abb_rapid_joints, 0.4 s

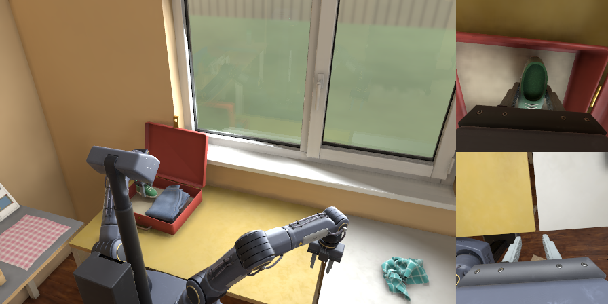R joints -65 -14 -99 84 -26 85 -36, 279 -541 203, 0 10 -100, 1 -100 -10, 44. L joints 9 50 -20 54 -4 69 68, 593 416 44, 0 0 -100, 100 -3 0, 51. Torso joints 419. Base. Camera -674 -630 1245, 78 35 -52, 39 -92 -3
T_ROB_R: MoveAbsJ [-64.7,-14.5,-99.3,84.1,-25.9,84.9,-36.0], vmax, fine, tool0;
T_ROB_R: g_MoveTo 43.8;
T_ROB_L: MoveAbsJ [9.4,50.5,-19.7,54.3,-3.9,69.4,68.1], vmax, fine, tool0;
T_ROB_L: g_MoveTo 51.1;
Set_torso [418.7];
Set_base [0.0,0.0,0.0];

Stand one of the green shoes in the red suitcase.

T_ROB_L: MoveAbsJ [9.6,51.0,-19.7,54.9,-3.9,68.2,68.2], vmax, fine, tool0;
T_ROB_L: g_MoveTo 41.3;
Set_base [0.1,0.0,0.0];
